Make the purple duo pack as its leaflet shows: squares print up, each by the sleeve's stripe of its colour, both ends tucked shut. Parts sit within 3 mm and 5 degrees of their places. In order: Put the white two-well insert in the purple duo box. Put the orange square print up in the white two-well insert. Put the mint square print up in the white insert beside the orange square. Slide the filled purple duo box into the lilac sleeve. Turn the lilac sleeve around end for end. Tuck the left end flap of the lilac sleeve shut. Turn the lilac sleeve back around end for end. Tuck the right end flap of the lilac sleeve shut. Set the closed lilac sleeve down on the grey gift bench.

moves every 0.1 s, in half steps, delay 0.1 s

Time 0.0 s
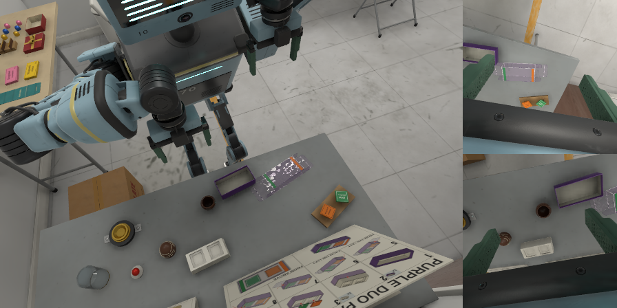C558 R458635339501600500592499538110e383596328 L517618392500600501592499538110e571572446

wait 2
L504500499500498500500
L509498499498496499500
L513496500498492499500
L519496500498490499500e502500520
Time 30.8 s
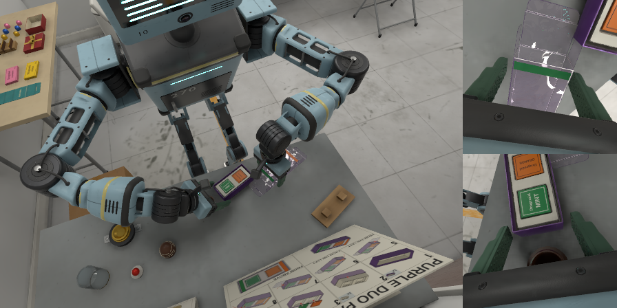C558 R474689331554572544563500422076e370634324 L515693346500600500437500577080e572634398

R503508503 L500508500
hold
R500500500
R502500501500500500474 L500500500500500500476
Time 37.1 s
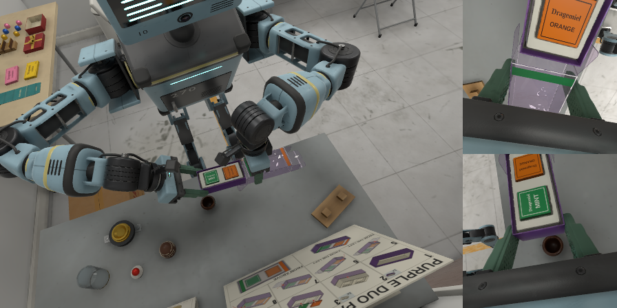C558 R467655325568570520528501404057e354615331 L501660334500600500472500596062e558616385

R523500508
R528500510
R540500512
R550500515
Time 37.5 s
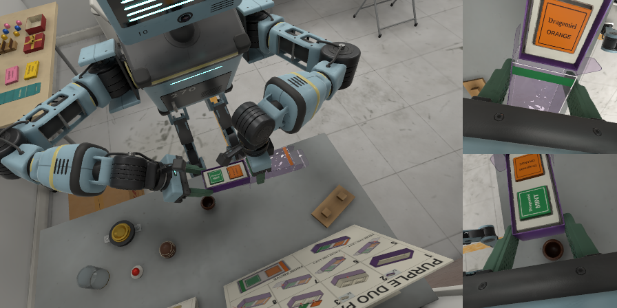C558 R470655325567572520528501404057e358614329 L503661335503600501472500596063e558616386

R559500520
R560502523e550486483
R556502521
R556502521
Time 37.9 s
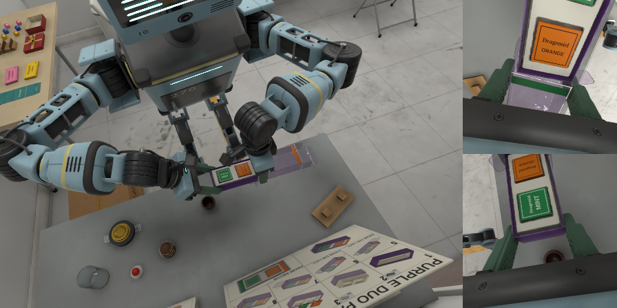C558 R476655326566572520528501404057e363613327 L505661335504600501473500596063e559616386

R552502522
R498500499500500500500 L498500499500500500500
hold
hold
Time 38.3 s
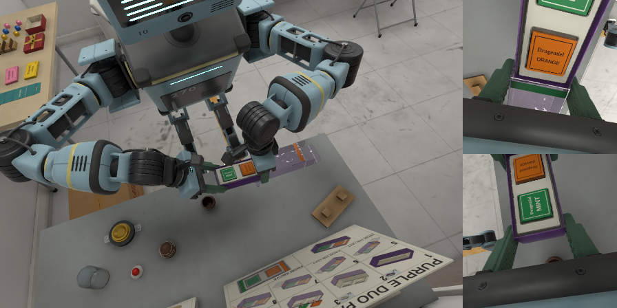C558 R478655327566572520528501404057e365612327 L506661335504600501474500597062e560616387

hold
hold
hold
R496500501501500496500 L500500500499500502500
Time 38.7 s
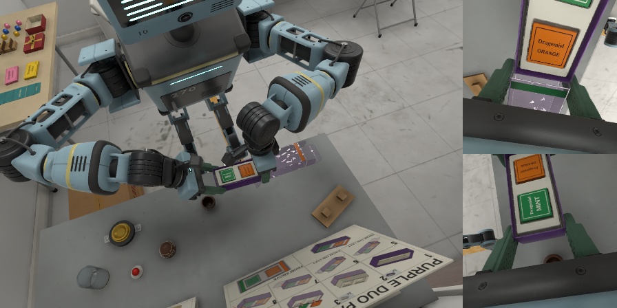C558 R478655326566573520528501404058e365613327 L506661335504600502473500596062e560616387

R494500500502500494500
R494502500502500494500 L502500501497500503500
R494502500502500494500 L502500501497500503500
R494502500502500494500 L502500501499500504500
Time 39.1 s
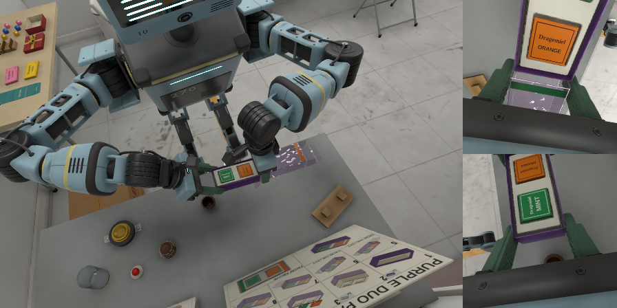C558 R477656326568570520527501404058e363614327 L506661335503600501473500596062e560616387

R496502501502500494500
L499500497499500502500
hold
L500500500
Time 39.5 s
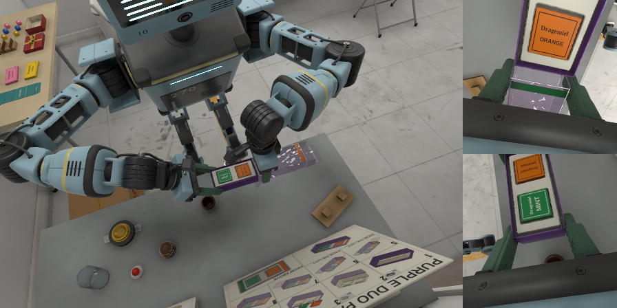C558 R476656326571568520527501404058e361616328 L506661335500600500473500596062e561617388

hold
hold
R504500501
R509500503
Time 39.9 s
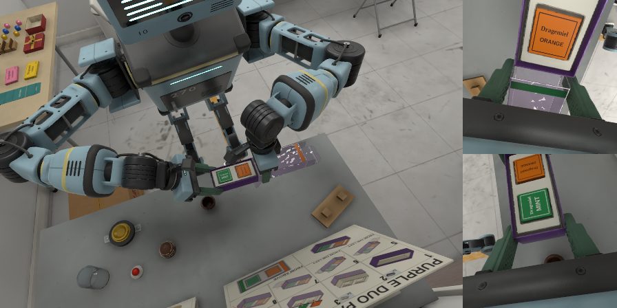C558 R476656326571568520527501404058e361616328 L506661335500600500473500596062e561617388

R513500505502500501500
R515500505
R513500505
R511500504
